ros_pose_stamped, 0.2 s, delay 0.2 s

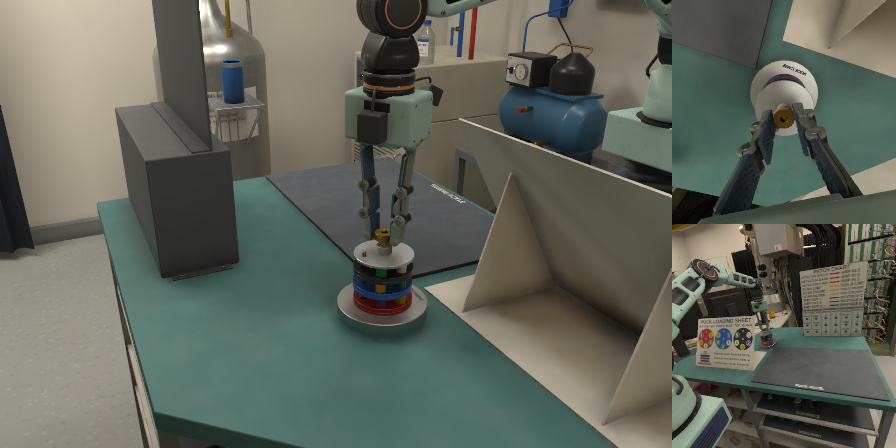R 697 58 139, 0 0 -100, -52 86 0, 26. Base. Camera 1080 687 470, -40 -82 -41, -90 44 0
pose: {position: {x: 0.6970, y: 0.0580, z: 0.1393}, orientation: {x: 0.269, y: -0.963, z: 0.001, w: 0.002}}
gripper: {position: 0.0256}
base: {forward: 0.0000, left: 0.0000, turn_left: 0.000}

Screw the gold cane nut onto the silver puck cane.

pose: {position: {x: 0.6974, y: 0.0589, z: 0.1413}, orientation: {x: 0.271, y: -0.963, z: 0.002, w: 0.001}}
gripper: {position: 0.0406}
